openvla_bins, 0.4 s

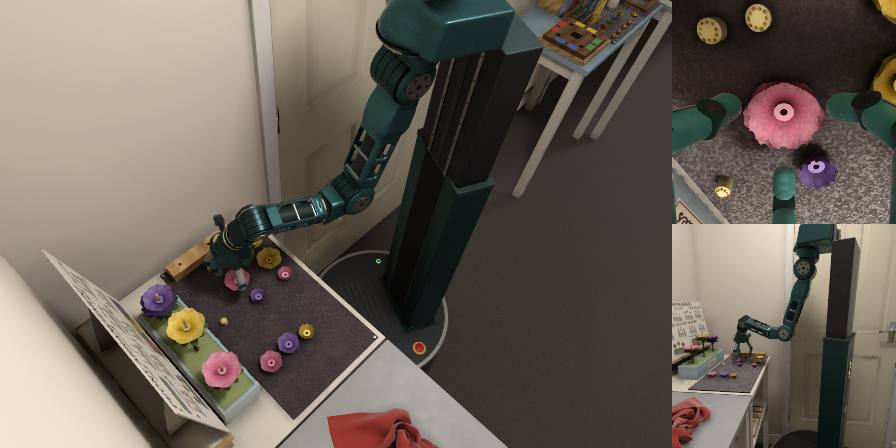R -259 126 1370, -4 58 81, 100 9 -1, 69, tips 0 -43 152, 37 21 152, -37 21 152. Base. Camera 1249, 5 -58 -81

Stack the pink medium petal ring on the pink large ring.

127 137 140 128 127 126 120 128 128 128 128 128 128 128 128 128 128 128 128
